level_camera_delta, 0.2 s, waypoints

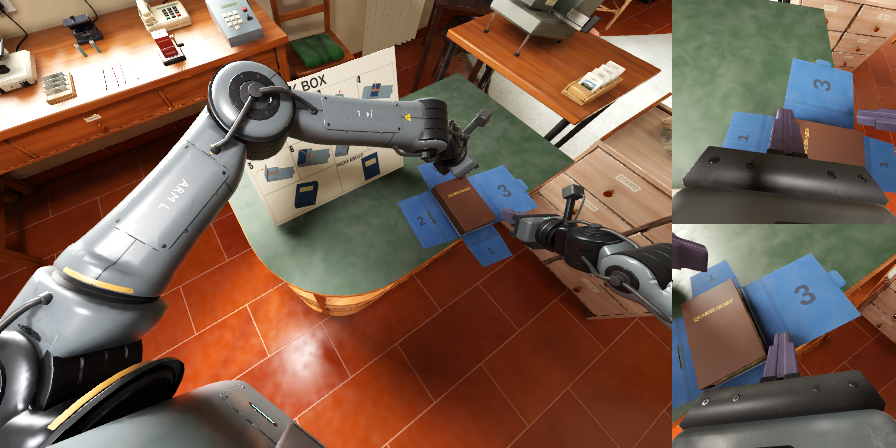R 447 546 281, -3 71 70, 100 0 5, 0. L 345 504 406, 66 70 28, 40 -1 -92, 0. Base. Camera 1420, 0 91 42, 100 0 0

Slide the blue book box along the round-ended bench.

R498508480500529500500 L525535525501510500500 B500500500
